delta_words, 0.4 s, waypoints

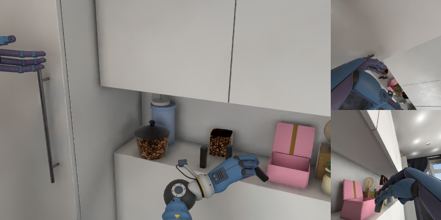R 253 448 822, 80 23 56, 49 -79 -37, 8, tips 15 24 145, 16 55 142, 6 38 68, -9 36 58. L -329 105 764, 99 -9 -4, -7 -43 -90, 116, tips 15 27 139, 23 -111 142, 6 -111 142, -11 -111 137. Camera 537, 0 32 95, 100 -1 0

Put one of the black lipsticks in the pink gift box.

R right 85 up 55 away 54 tipnear 6 ccw 3 tipleft 21 close 7t500518499i501481492m500500498r500500500 L away 1
